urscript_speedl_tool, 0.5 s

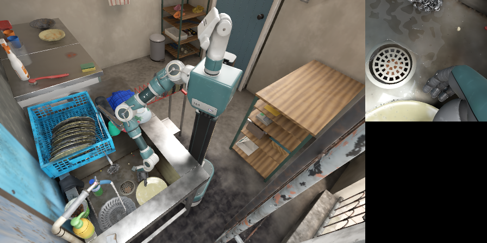R -146 1210 517, 9 85 -53, -59 47 66, 57, tips 15 14 125, 21 86 125, 4 87 125, -12 87 122, -28 60 109. Base. Camera 1251, 7 75 66, 100 -9 0

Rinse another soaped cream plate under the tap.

speedl(in_tool([0.005, -0.010, -0.013, 0.05, 0.02, -0.02]), a=5)
rq_move(102)
set_thumb([0.000, 0.000, 0.000])
set_index([0.000, 0.000, 0.000])
set_middle([0.000, 0.000, 0.000])
set_ring([0.000, 0.000, 0.000])
set_little([0.006, -0.013, -0.006])
set_base([0.000, 0.000, 0.000])
